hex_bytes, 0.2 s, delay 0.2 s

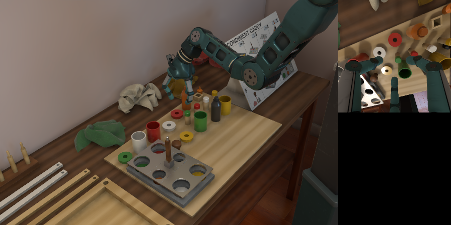R 12 750 1140, 0 100 0, 100 0 -3, 62, tips 0 -39 152, 34 20 152, -34 20 152. Base. Camera 887, -3 59 81, 100 5 0

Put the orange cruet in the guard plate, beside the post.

9BD7FD7FF80A80294C94E800800800800800800800800800800800800
